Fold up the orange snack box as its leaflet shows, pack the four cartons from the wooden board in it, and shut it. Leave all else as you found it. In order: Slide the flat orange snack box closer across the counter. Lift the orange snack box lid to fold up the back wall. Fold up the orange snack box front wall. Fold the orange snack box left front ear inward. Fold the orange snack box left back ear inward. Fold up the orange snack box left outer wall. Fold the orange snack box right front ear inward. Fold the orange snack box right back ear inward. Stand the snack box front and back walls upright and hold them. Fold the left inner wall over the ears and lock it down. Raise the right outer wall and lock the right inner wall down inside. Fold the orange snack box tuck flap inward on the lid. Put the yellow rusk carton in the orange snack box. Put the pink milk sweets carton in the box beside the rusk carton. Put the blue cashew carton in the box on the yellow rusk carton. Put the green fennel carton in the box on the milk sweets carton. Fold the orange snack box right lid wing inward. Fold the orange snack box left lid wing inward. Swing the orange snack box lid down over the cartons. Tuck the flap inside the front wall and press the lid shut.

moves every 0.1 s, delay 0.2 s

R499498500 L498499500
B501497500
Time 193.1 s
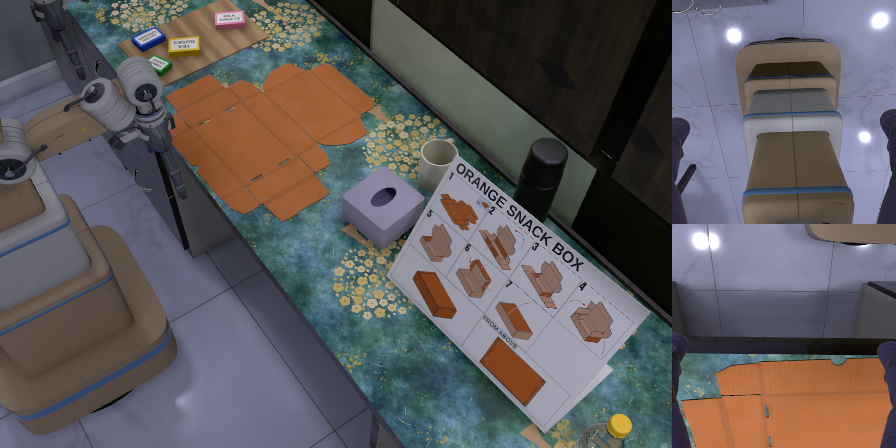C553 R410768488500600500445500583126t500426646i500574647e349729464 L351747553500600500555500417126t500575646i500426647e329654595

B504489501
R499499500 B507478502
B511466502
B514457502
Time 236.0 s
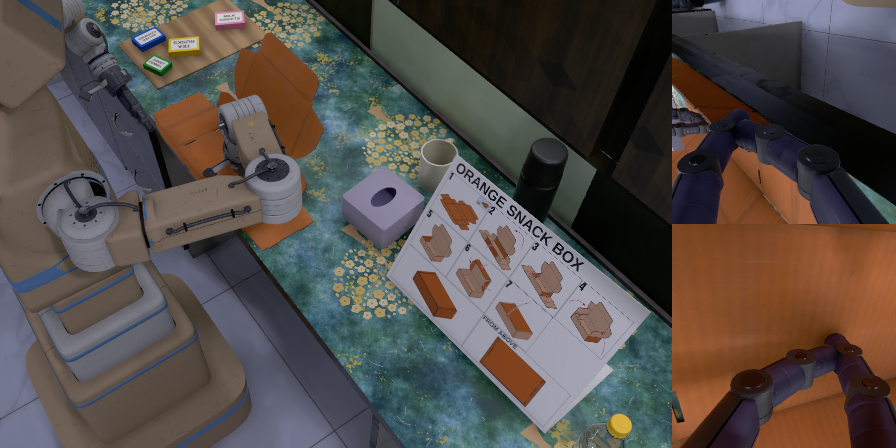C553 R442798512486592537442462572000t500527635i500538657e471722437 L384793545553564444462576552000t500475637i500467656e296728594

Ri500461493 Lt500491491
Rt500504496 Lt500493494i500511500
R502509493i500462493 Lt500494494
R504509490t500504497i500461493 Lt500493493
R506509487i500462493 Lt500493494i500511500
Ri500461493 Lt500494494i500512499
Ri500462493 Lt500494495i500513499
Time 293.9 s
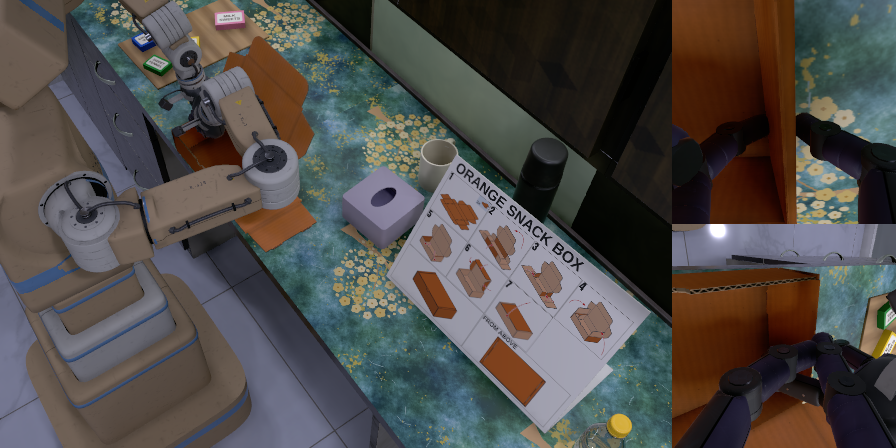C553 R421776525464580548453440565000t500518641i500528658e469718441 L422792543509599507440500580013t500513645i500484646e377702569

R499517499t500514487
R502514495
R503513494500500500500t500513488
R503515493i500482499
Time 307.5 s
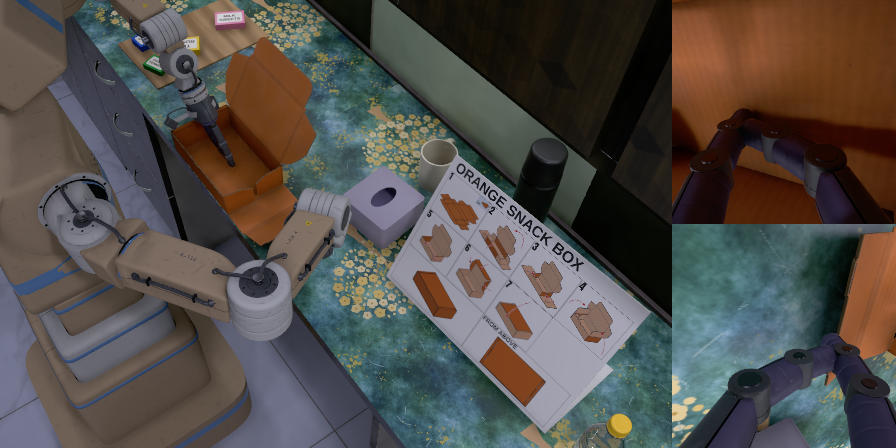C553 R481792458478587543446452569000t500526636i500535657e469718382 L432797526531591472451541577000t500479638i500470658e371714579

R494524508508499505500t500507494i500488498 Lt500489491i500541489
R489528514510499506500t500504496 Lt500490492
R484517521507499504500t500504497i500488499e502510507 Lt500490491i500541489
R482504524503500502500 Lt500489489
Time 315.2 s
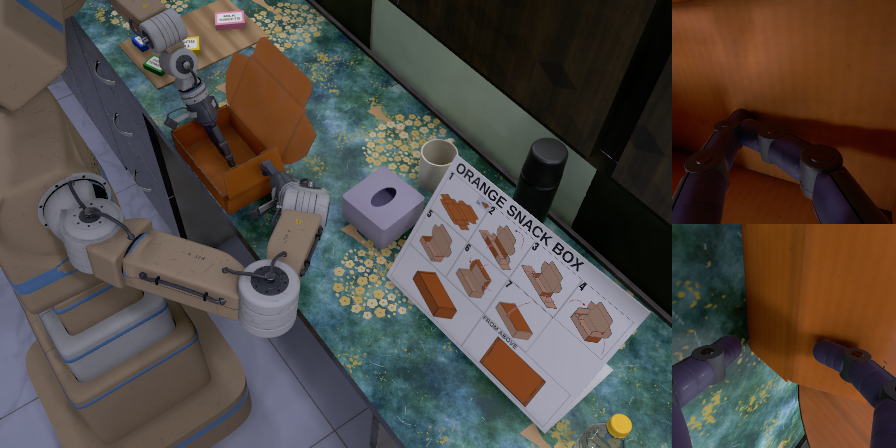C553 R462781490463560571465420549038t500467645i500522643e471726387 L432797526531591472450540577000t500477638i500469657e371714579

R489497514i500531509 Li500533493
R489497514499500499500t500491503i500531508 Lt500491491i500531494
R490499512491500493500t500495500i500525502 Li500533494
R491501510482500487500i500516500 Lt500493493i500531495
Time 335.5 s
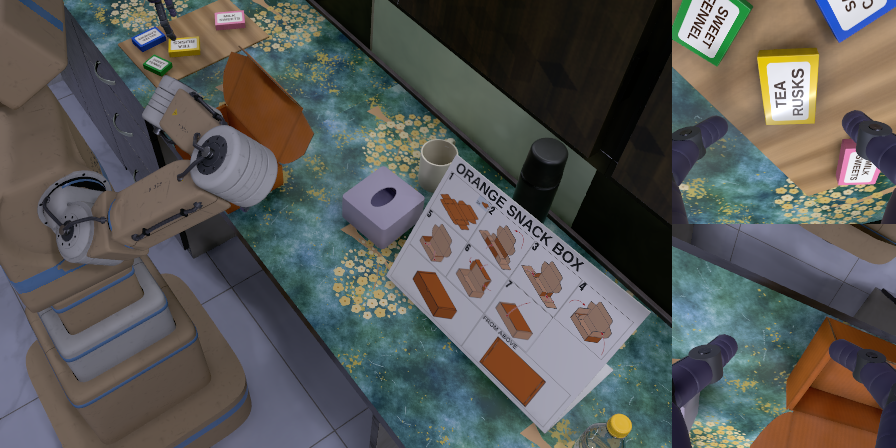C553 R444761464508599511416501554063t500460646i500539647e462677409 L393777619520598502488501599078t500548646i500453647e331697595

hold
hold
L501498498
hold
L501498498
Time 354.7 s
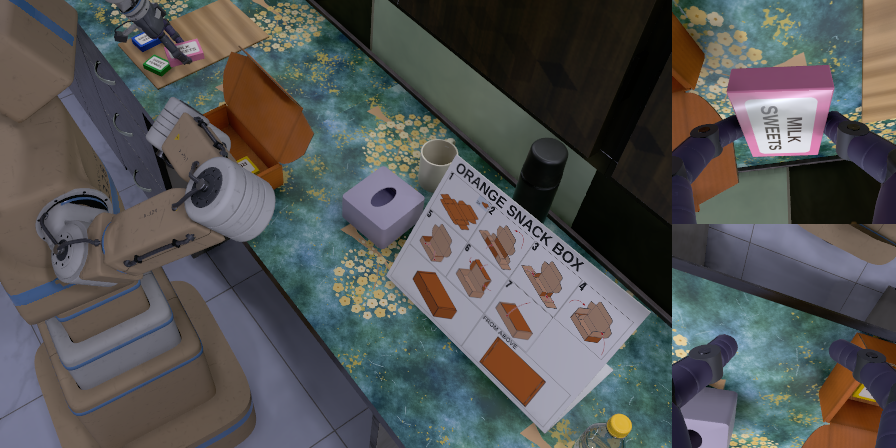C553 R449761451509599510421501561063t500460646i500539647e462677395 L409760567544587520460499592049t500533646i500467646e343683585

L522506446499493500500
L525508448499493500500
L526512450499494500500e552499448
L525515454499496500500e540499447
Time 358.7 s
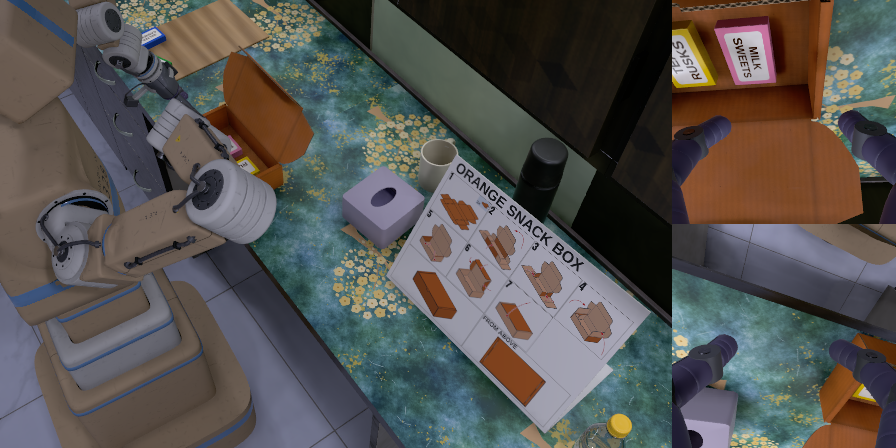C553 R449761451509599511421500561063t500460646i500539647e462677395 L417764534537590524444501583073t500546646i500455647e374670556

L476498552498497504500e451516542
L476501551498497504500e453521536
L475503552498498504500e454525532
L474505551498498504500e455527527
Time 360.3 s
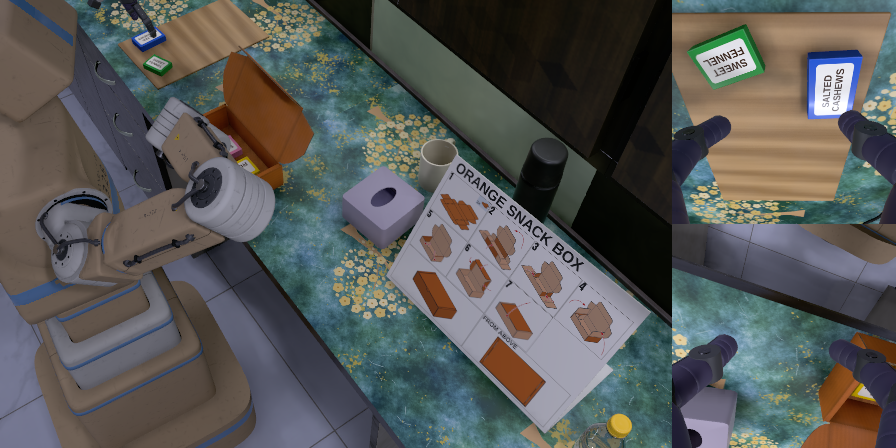C553 R449761451509599511421501561063t500460646i500539647e462677395 L374775617518598513436502577073t500546646i500455647e312705592

L497499506
hold
hold
hold
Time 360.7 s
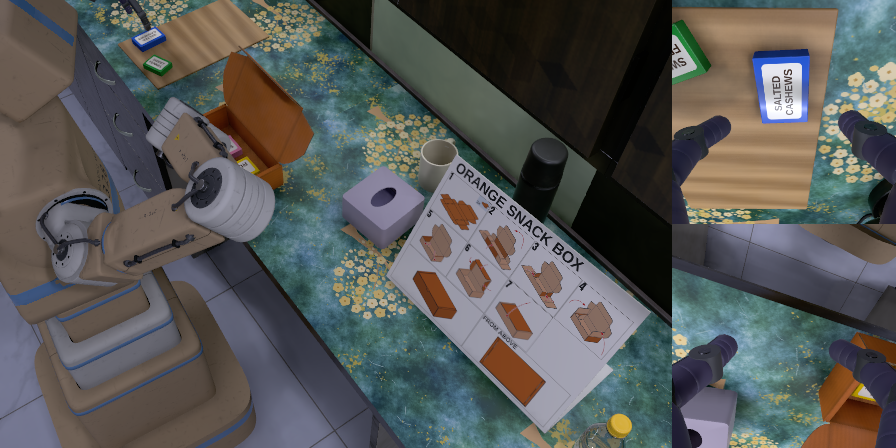C553 R449761451509599511421501561063t500460646i500539647e462678395 L370778626516598513436501576073t500546646i500455647e312706592

hold
hold
L500497500
hold
hold
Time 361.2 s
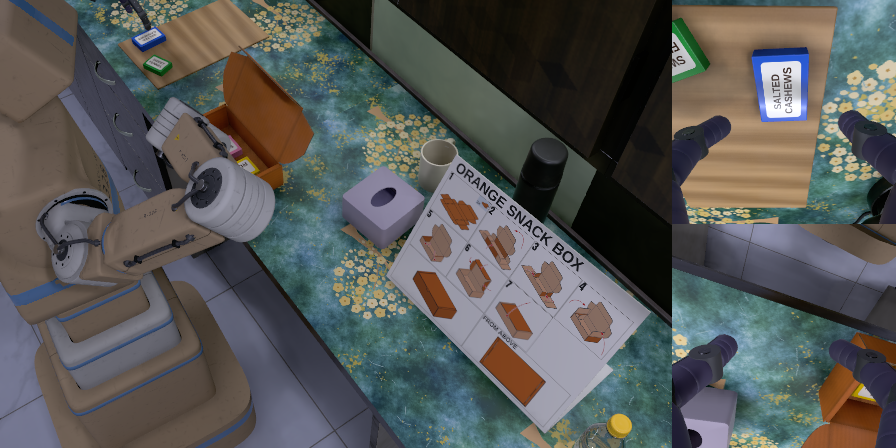C553 R449761451509599511421501561063t500460646i500539647e462678395 L370777626516598513435500576073t500546646i500455647e312706592

hold
L501516499
L504533500500499501500
L504537501e510514505
L504528501
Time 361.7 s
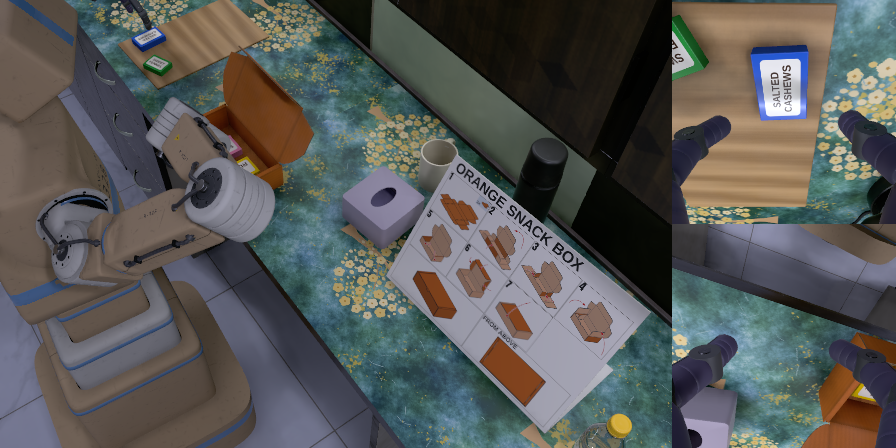C553 R449761451509599511421501561063t500460646i500539647e462678395 L370782626516598513435500576073t500546646i500455647e314707593

L502519501
L501510500
L500504500
Lt500495500i500505500
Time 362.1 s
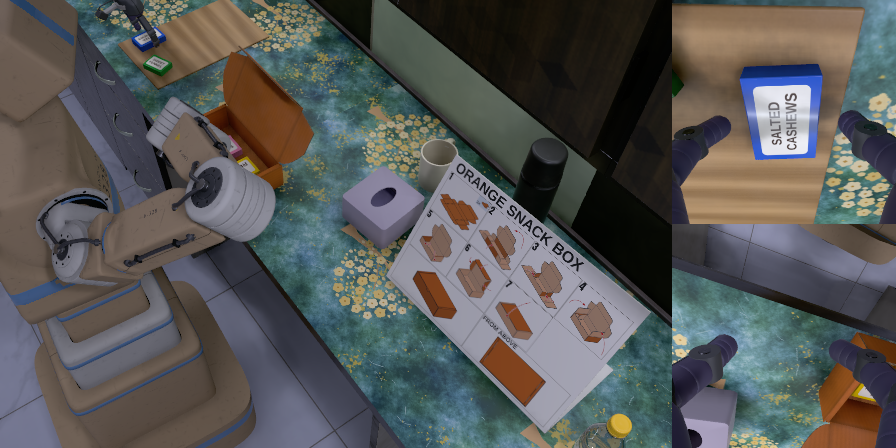C553 R449761451509599510421501561063t500460646i500539647e462677395 L372793627515598513435500576073t500546646i500455647e315711594

hold
Lt500495500i500505500
Lt500495500i500505500
Lt500495500i500505500
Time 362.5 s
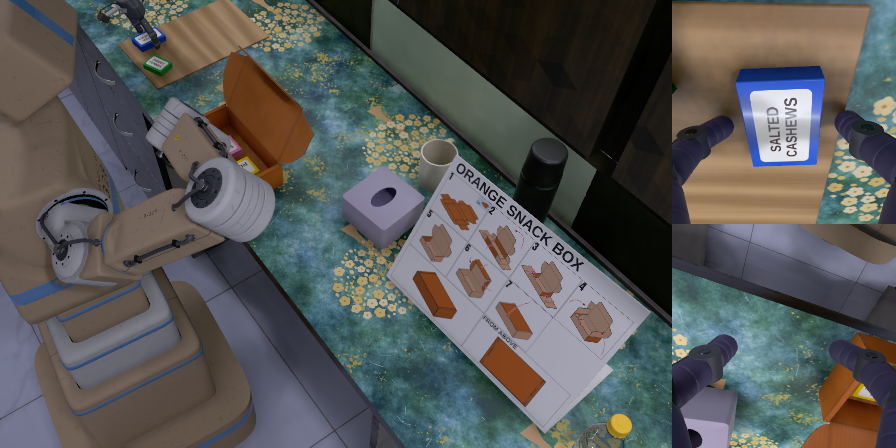C553 R449761451509599511421501561063t500460646i500539647e462677395 L372794628515598513435500576067t500542646i500458647e316711594

Lt500495500i500505500
Lt500495500i500505500
Lt500495500i500505500
Lt500495500i500505500
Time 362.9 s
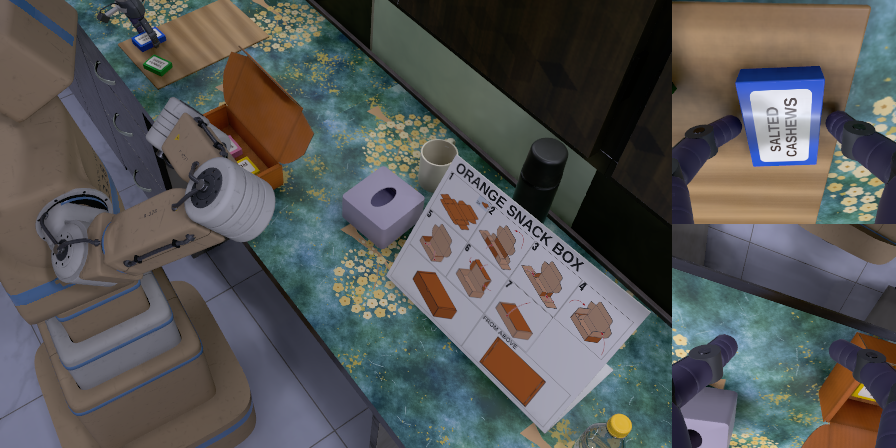C553 R449761451509599511421501561063t500460646i500539647e462677395 L372794628515598514435500576056t500536646i500464647e316711594

Lt500495500i500505500
Lt500499500i500502500
Lt500496499i500507499
Lt500493498i500512497
Lt500492498i500512497
Lt500491498i500513497
hold
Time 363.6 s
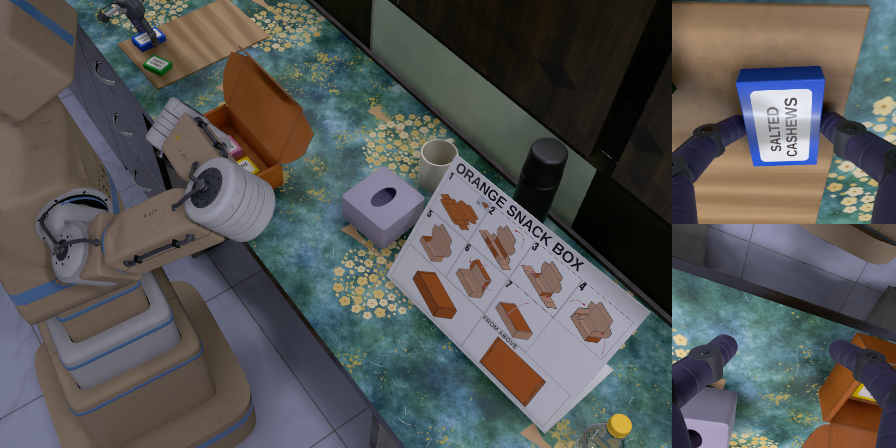C553 R449761451509599511421501561063t500460646i500539647e462677395 L372794628515598514435500576045t500531646i500469647e316711594

L500497498
L500492498
L500485499
L500474499
L499464497
L500456487500501500500
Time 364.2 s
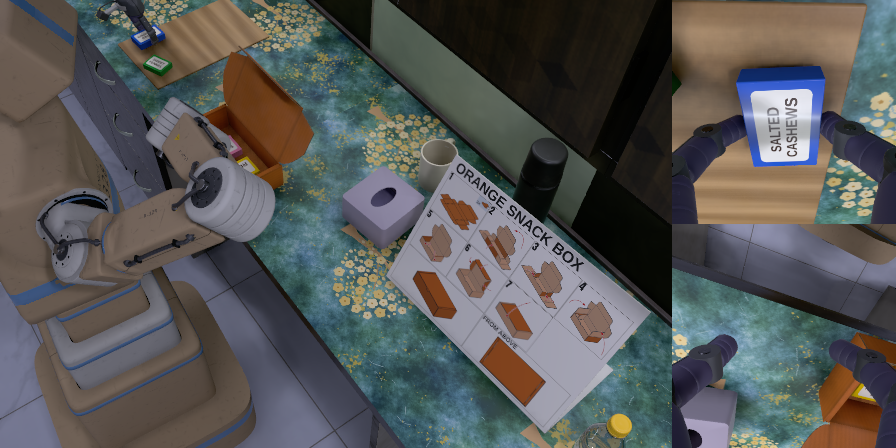C553 R449761451509599511421501561063t500460646i500539647e462677395 L372792628515598514435500576045t500530646i500469646e315711594

L502454475e496479495
L509461465500501500500e501473494
L516468458e506471494
L521477453499502501500e515475496
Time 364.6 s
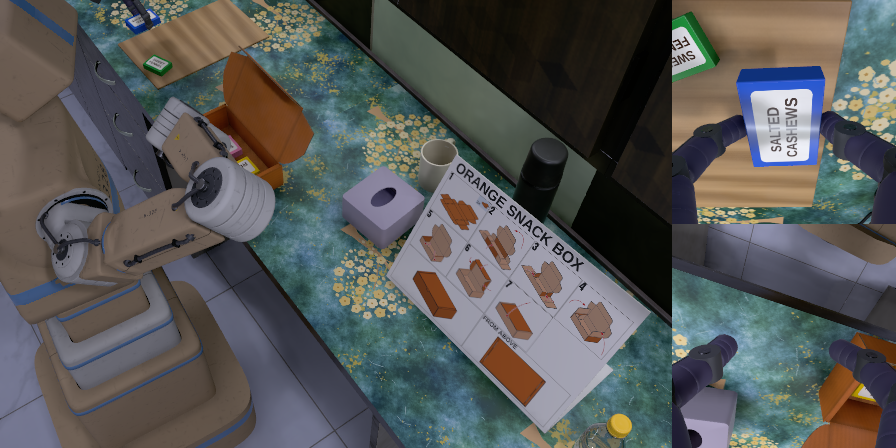C553 R449761451509599510421501561063t500460646i500539647e462677395 L373773621516598514436500576045t500530646i500469646e313703592

L524484452e520478497
L527488451499502500500e526478496
L528490451499502500500e529476494
L530492449499502500500
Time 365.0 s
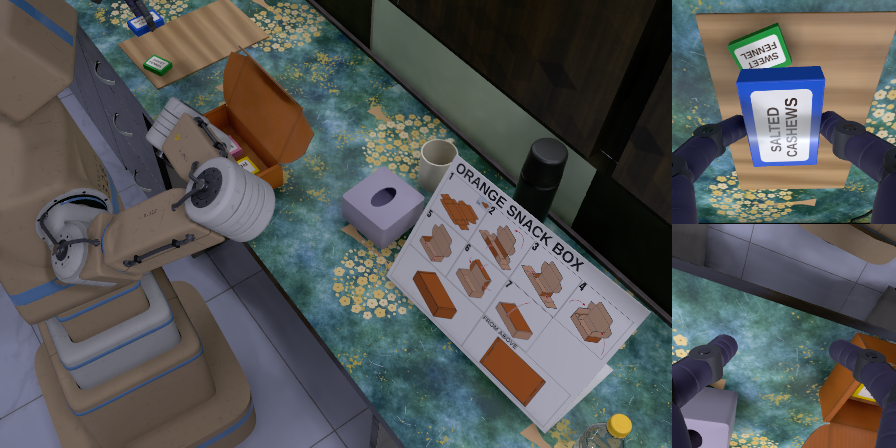C553 R449761451509599510421501561063t500460646i500539647e462677395 L382765603516598514437499578045t500530646i500469646e320693590

L529493451499502500500
L529494450499502500500
L529495450498502500500
L529496450498502500500e541482482
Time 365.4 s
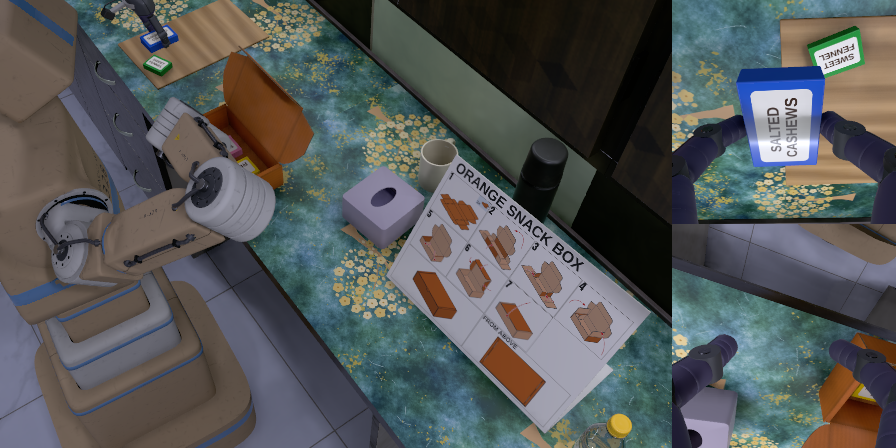C553 R449761451509599510421501561063t500460646i500539647e462677395 L395762583516598514439499579045t500530646i500469646e335683586

L529497450499503499500e542483478
L528498451e542487477
L528499450499502500500e544490474
L528500451499502500500e542493472
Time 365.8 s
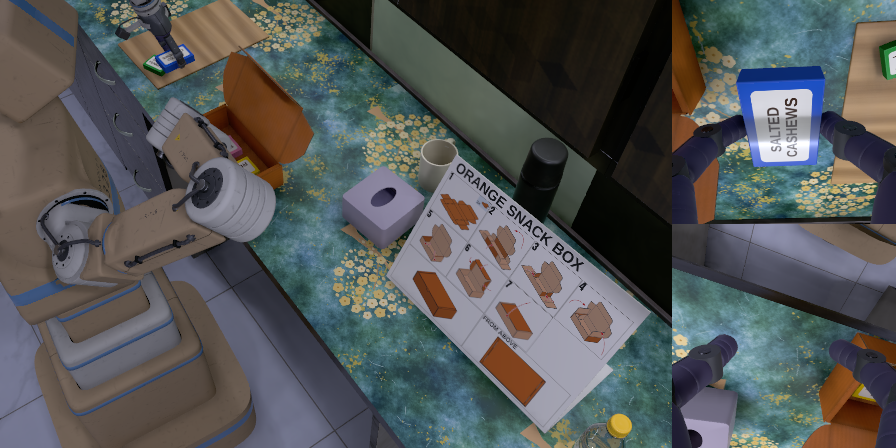C553 R449761451509599511421501561063t500460646i500539647e462677395 L407761563516598513441499581045t500530646i500469646e353676577

L527500451e540496469
L527501450499502499500e539498467
L527503452e537501465
L527505453499502499500e536504463
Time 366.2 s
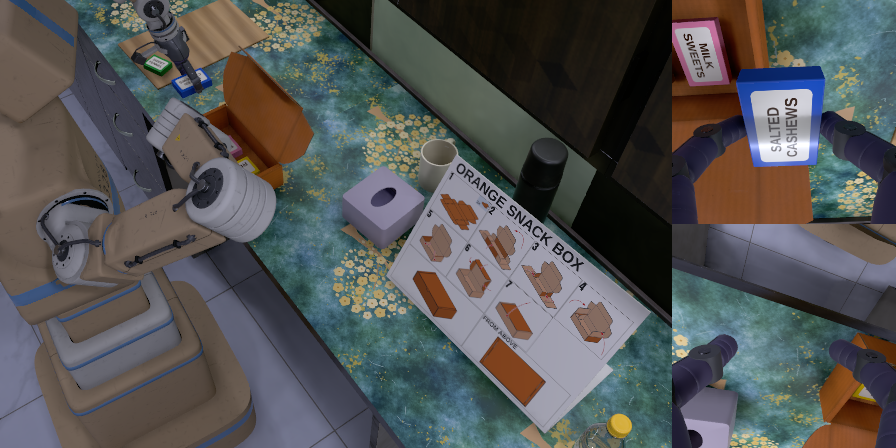C553 R449761451509599511421501561063t500460646i500539647e462677395 L418761545516598513442499582045t500530646i500469646e366674568

L527507453e534508461
L528510453500502499500e532511459
L527513456e529514459
L522513465e523514466
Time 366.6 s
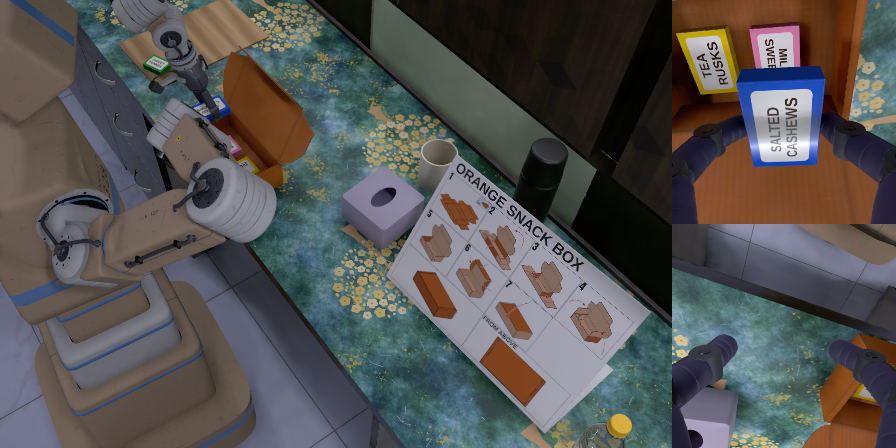C553 R449761451509599511421501561063t500460646i500539647e462677395 L430763525517598512444499583045t500530646i500469646e381675552

L515511477e515512477
L506506490
hold
hold
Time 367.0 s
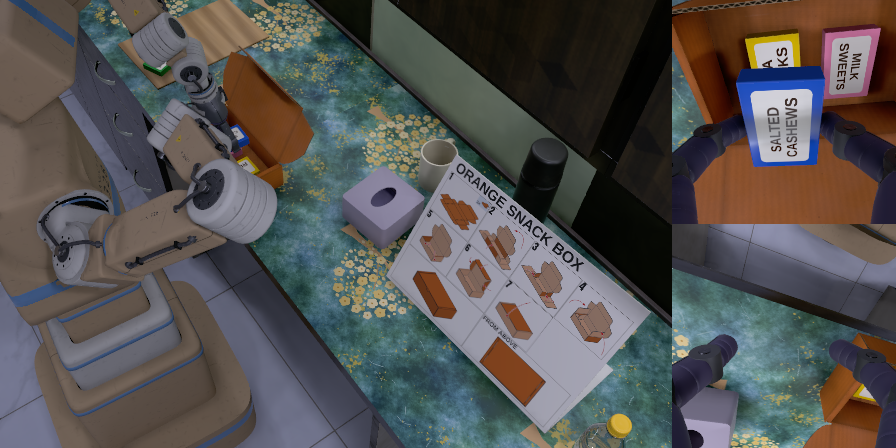C553 R449761451509599511421501561063t500460646i500539647e462677395 L440770509517598512445499584045t500530646i500469646e391680536

hold
L499499500
hold
L500510501500499500500
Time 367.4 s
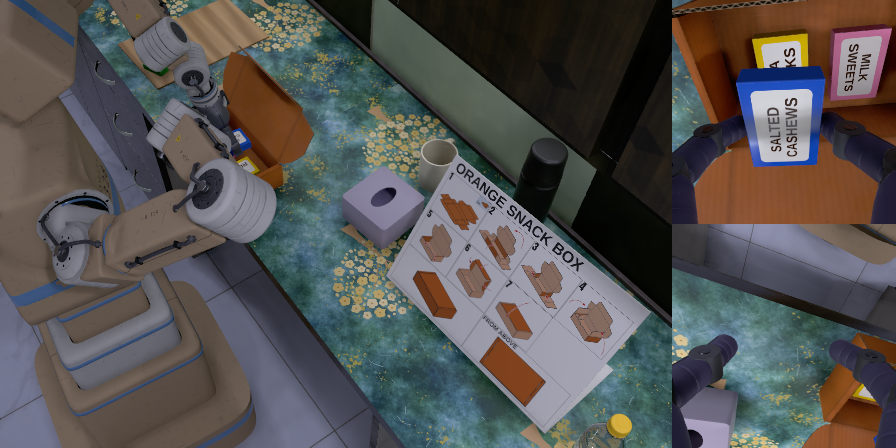C553 R449761451509599511421501561063t500460646i500539647e462677395 L440770509517598512445500584045t500530646i500469646e391680536

L503530503500496500500
L504541504500495500500
L502538503
L500527502
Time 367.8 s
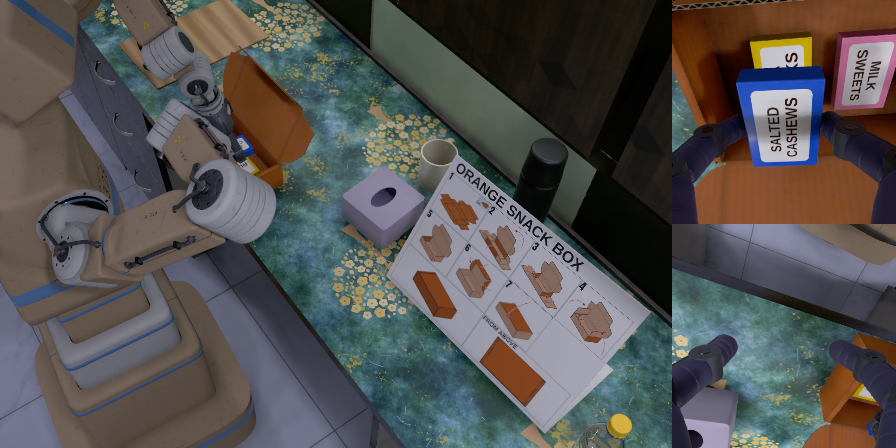C553 R449761451509599511421501561063t500460646i500539647e462677395 L442781510516598513442499581045t500530646i500469646e396688536

L498518500
L498509500
L498504500
L499502501t500496499i500506499
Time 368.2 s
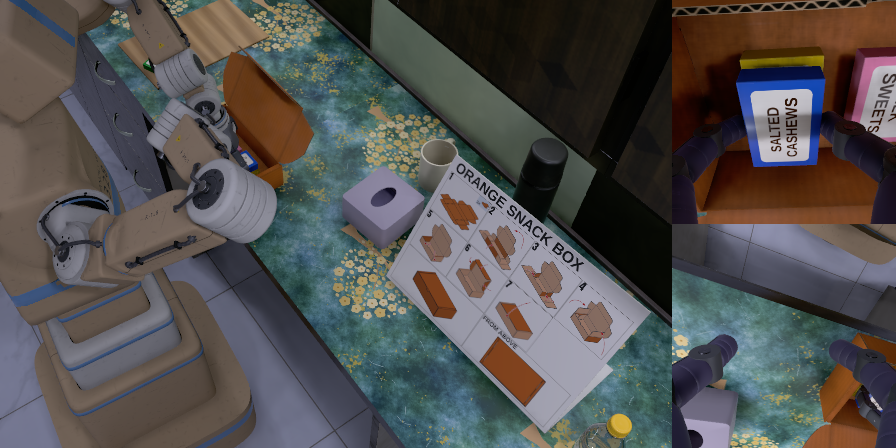C553 R449761451509599511421501561063t500460646i500539647e462677395 L442789510517598513441499581045t500530646i500469646e398694536

Lt500499500i500501500
Lt500502500i500498500
Lt500504500i500496500
Lt500508500i500493500
Li500495500
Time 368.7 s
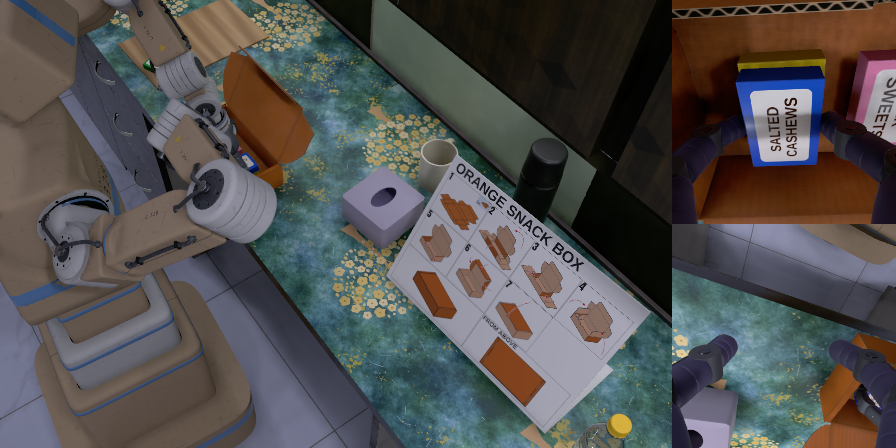C553 R449761451509599511421501561063t500460646i500539647e462677395 L442790511517598513441500581047t500532646i500467647e398694536

Lt500504500
hold
L497493499
L496483498e495487499
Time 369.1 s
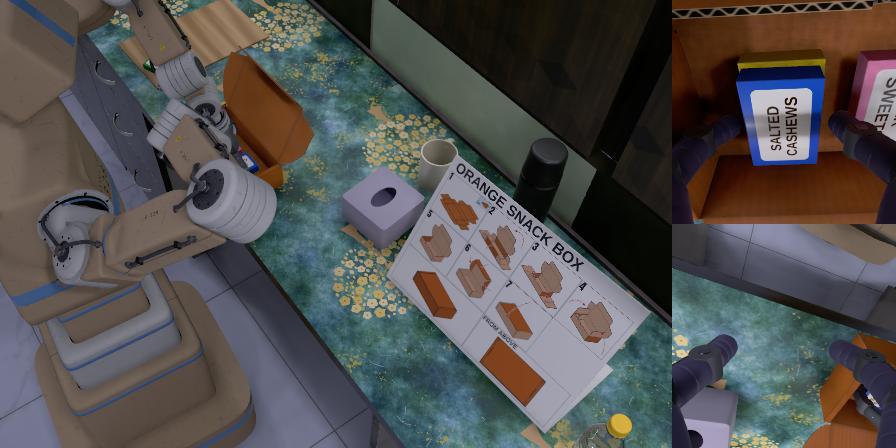C553 R449761451509599511421501561063t500460646i500539647e462677395 L442790511517598513441500581060t500539646i500462647e398694536

L494468497500501500500e490478499
L492454496500504500500e485470501
L487449500500506500500t500504500i500496500e480468507
L481450507500507500500e476468515
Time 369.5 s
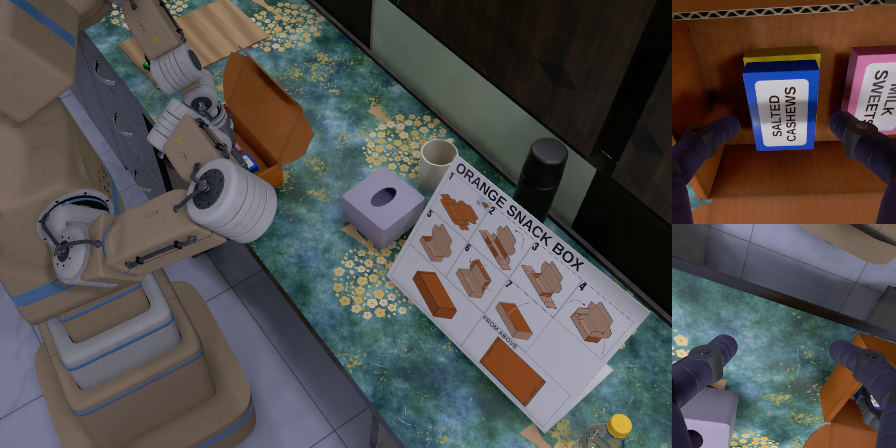C553 R449761451509599511421501561063t500460646i500539647e462677395 L441783510517598513442500581060t500539646i500462647e396689536

L474461519500508501500e473474526
L471472532500510501500i500498500e470480537
L469482541500512501500e467487544
L470489545500513501500e465494546
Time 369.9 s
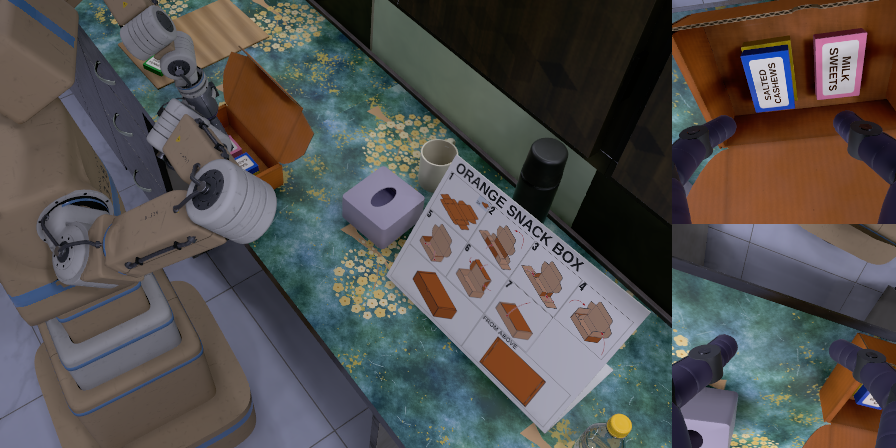C553 R449761451509599511421500561063t500460646i500539647e462677395 L432763514519598510452500588067t500543646i500458647e383674547

L471495547500513501500e464500545
L471498548500513501500e461504544
L472500548500514501500e459507541
L472502548500514500500
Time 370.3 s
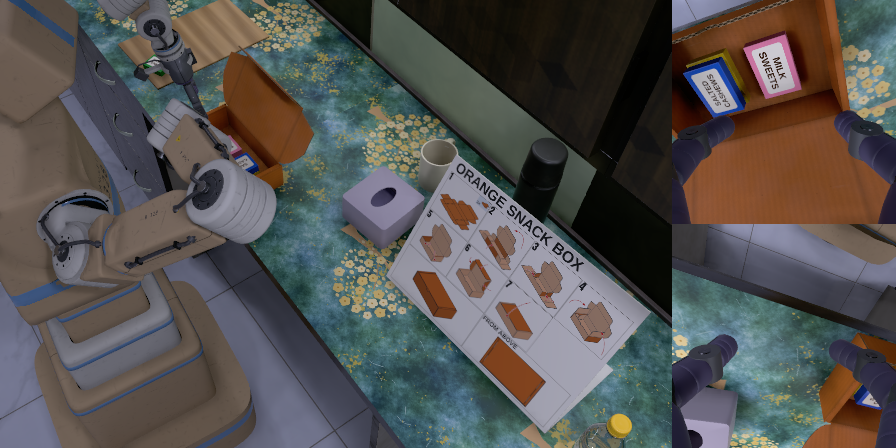C553 R449761451509599511421500561063t500460646i500539647e462677395 L422759531520598507467500594068t500543646i500458647e371672562

L472504547501514500500
L472505548501515500500
L472507547501515501500
L472509547501516501500e459521521
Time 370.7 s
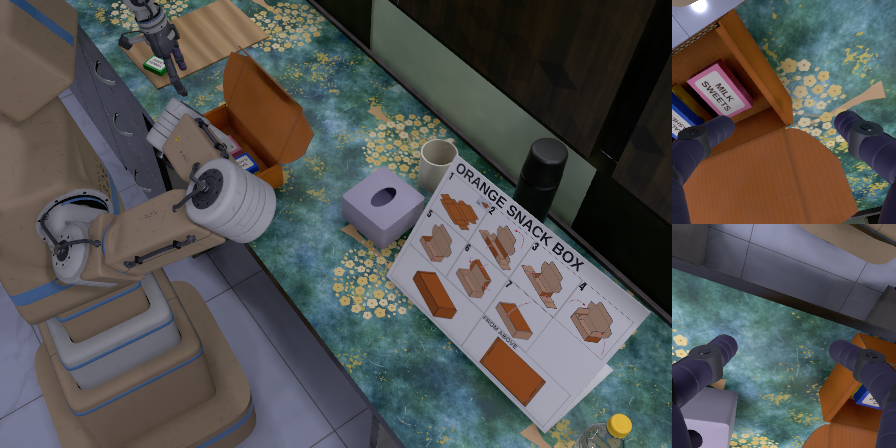C553 R449761451509599511421501561063t500460646i500539647e462677395 L410760551521598502487501599068t500543646i500458647e352677578

L473510546501516500500e462521515
L474511545501516500500
L473513545501517500500
L474514545501518500500
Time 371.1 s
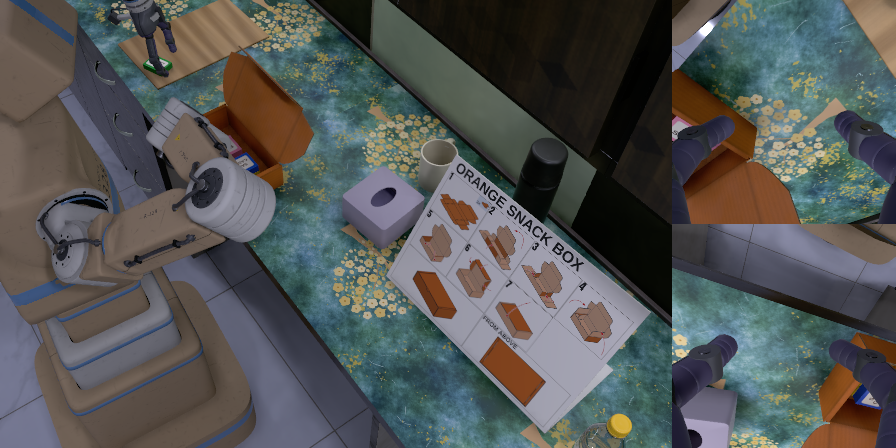C553 R449761451509599511421501561063t500460646i500539647e462677395 L399764570521598497510501600068t500543646i500458647e333686588

L473516545502518500500
L473517545502518501500
L476516541502517501500e491510502
L481513533501514500500e497505501
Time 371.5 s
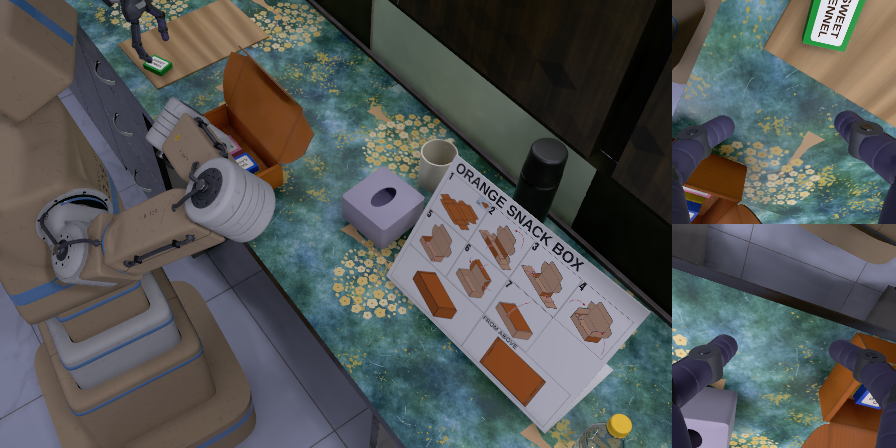C553 R449761451509599511421501561063t500460646i500539647e462677395 L386772592520598491537501593068t500543646i500458647e319699592

L487508521502509500500
L494503509502504500500
hold
hold
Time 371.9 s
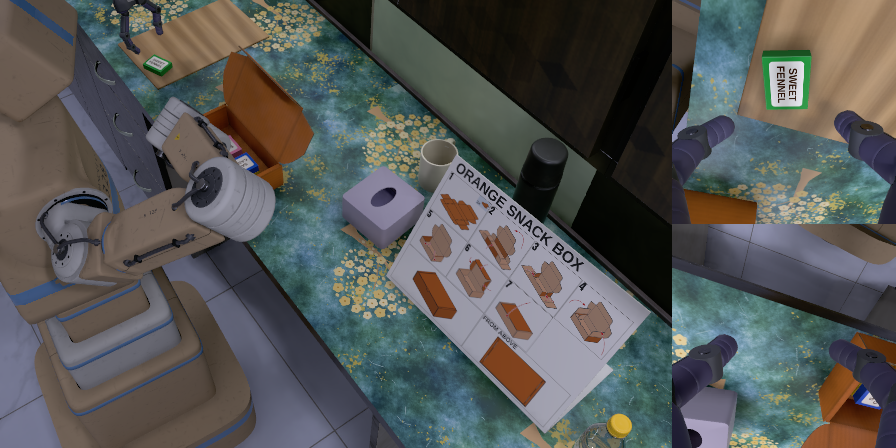C553 R449761451509599511421501561063t500460646i500539647e462677395 L380777603518598488552501585068t500543646i500458647e317701592

hold
L503516497e506509503
L505533495e507520506
L506536495e508521506
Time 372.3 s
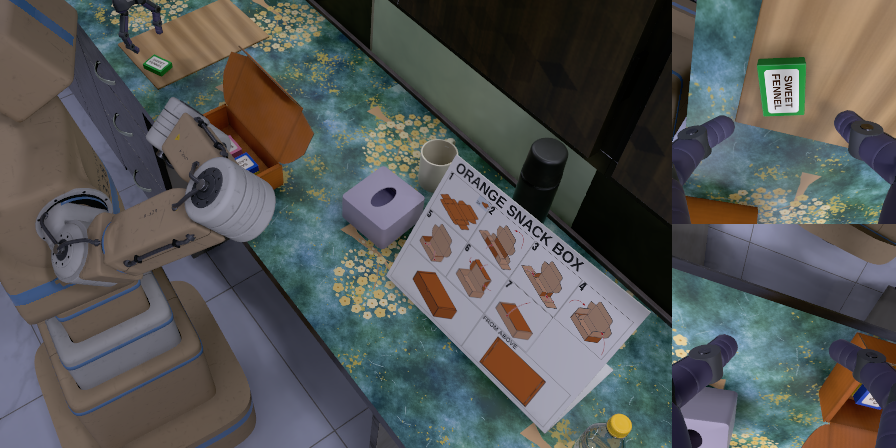C553 R449761451509599511421501561063t500460646i500539647e462677395 L379777604518598489553500585068t500543646i500458647e317701592

L505527496e506515504
L503519496
L501511497
L500504498500500500500
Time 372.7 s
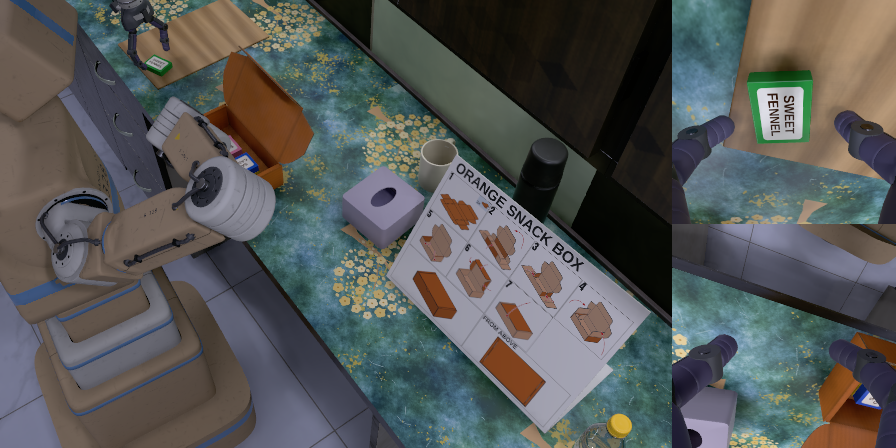C553 R449761451509599510421501561063t500460646i500539647e462677395 L382791603517598489553500585068t500543646i500458647e320708595

L500500498t500495500i500505500
hold
Lt500495500i500505500
Lt500495500i500505500
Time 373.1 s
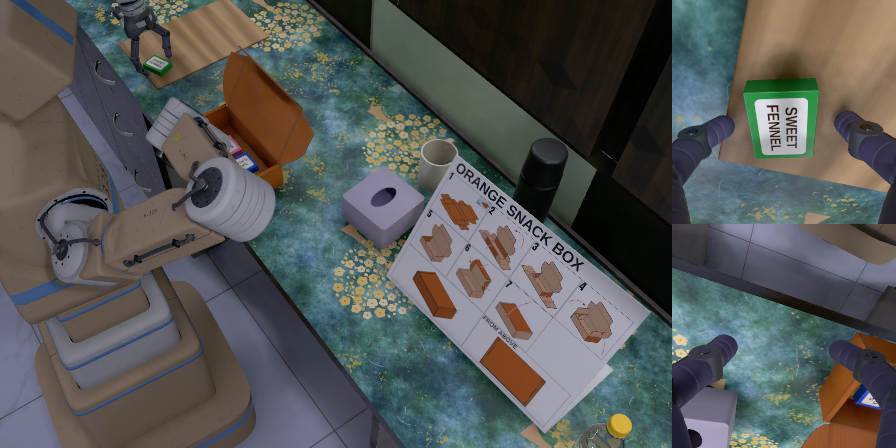C553 R449761451509599511421501561063t500460646i500539647e462677395 L382794602517598489553500585064t500541646i500460647e321710595

Lt500495500i500505500
Lt500495500i500505500
Lt500495500i500505500
Lt500495500i500505500
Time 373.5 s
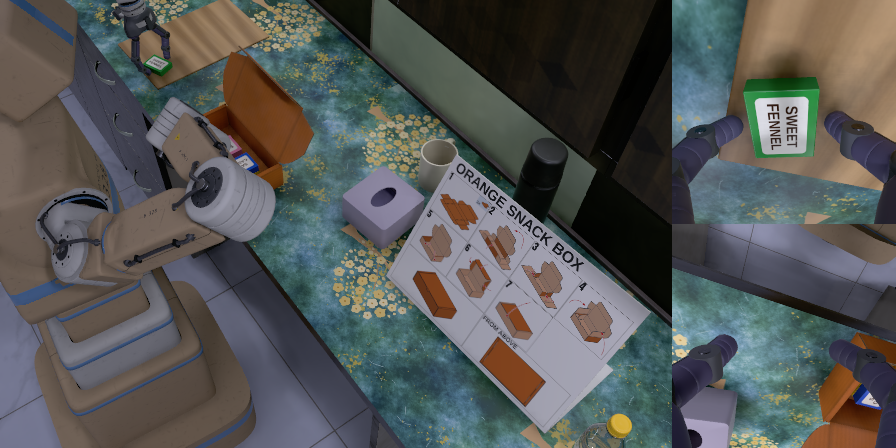C553 R449761451509599511421501561063t500460646i500539647e462677395 L382794602517598489553500585054t500535646i500465647e321710595

Lt500495500i500505500
Lt500495500i500505500
Lt500499499i500502499
Lt500496499i500507498
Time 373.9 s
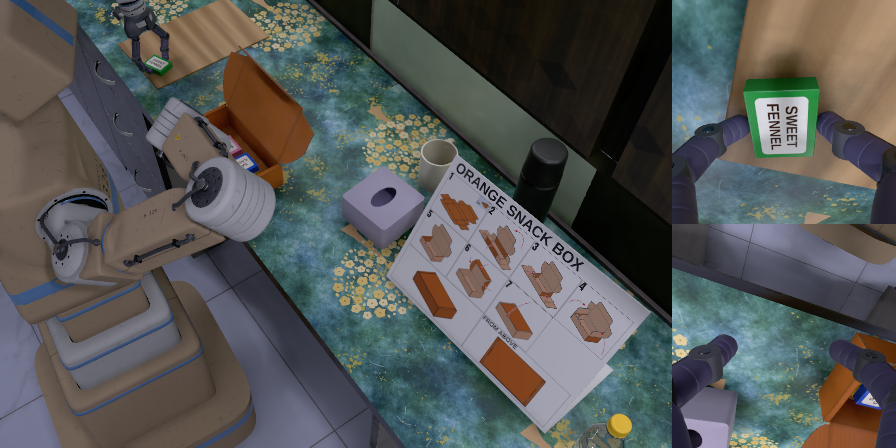C553 R449761451509599511421501561063t500460646i500539647e462677395 L382794602517598489553500585042t500529646i500470647e320710595

Lt500492498i500512497
hold
Lt500492498i500512497
hold
L500497499
L500492499
L499485499
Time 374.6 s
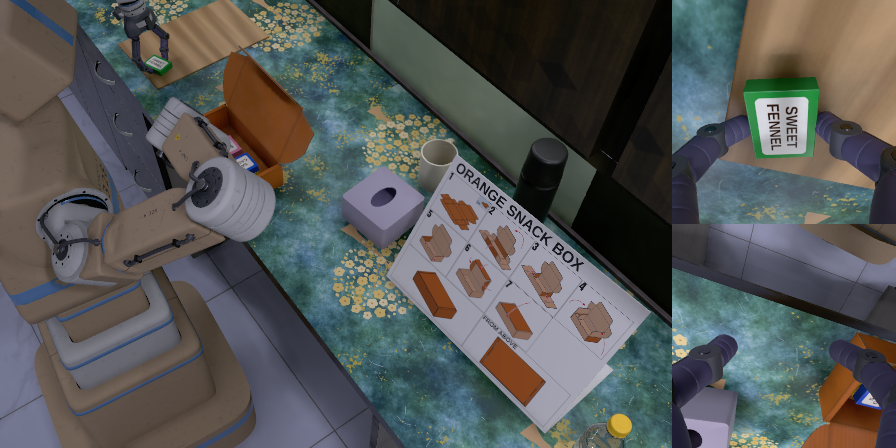C553 R449761451509599511421501561063t500460646i500539647e462677395 L382794602517598489553500585040t500528646i500471646e320710595

L499475499
L500464497
L499455489500497500500
L499451479500493500500e495482495
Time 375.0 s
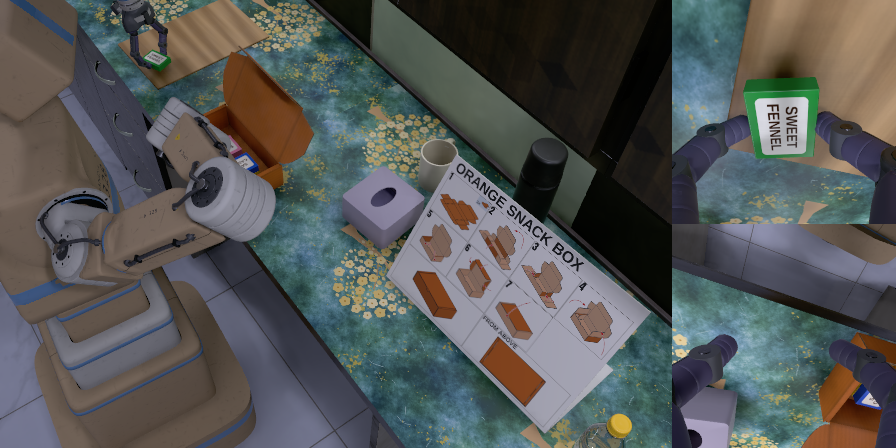C553 R449761451509599511421501561063t500460646i500539647e462677395 L382789602518598489553500585040t500528646i500471646e320708594

L506455468500487500500e501477494
L517463460500481501500e511472494
L525474456499477501500e522470494
L530482453499475501500e530470493
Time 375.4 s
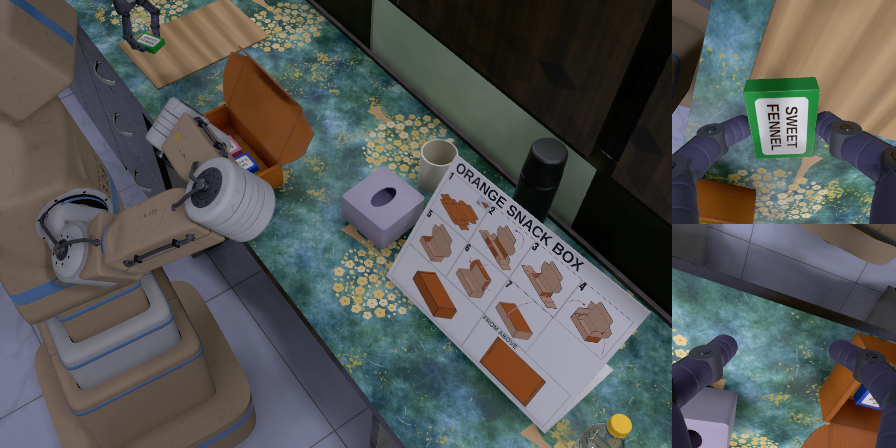C553 R449761451509599510421501561063t500460646i500539647e462677395 L383770595520598492544499590040t500528646i500471646e317701593

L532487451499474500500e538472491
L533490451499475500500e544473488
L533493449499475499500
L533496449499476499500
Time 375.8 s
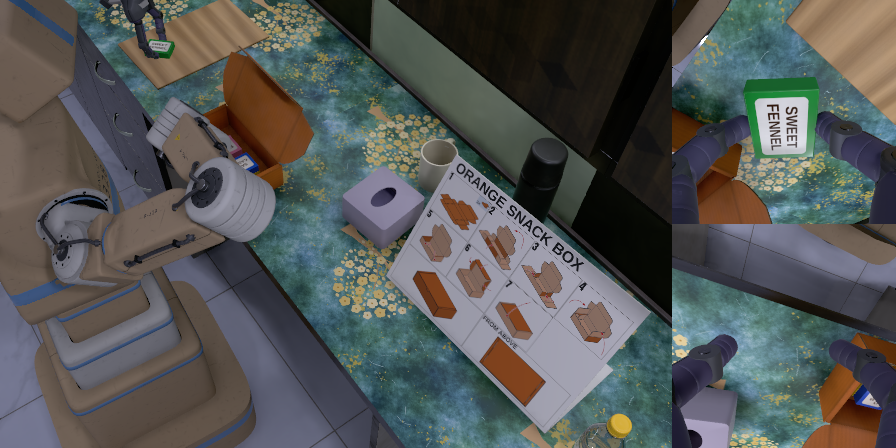C553 R449761451509599510421501561063t500460646i500539647e462677395 L395762577520598499511499599040t500528646i500471646e328689589

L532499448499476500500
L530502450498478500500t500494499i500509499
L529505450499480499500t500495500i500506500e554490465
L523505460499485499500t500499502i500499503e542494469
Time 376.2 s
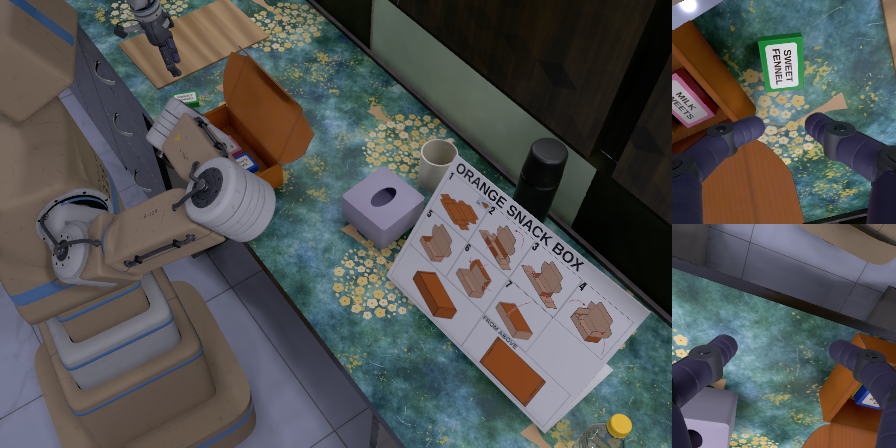C553 R449761451509599510421501561063t500460646i500539647e462677395 L410761555519598507472498596022t500521644i500482644e357678577

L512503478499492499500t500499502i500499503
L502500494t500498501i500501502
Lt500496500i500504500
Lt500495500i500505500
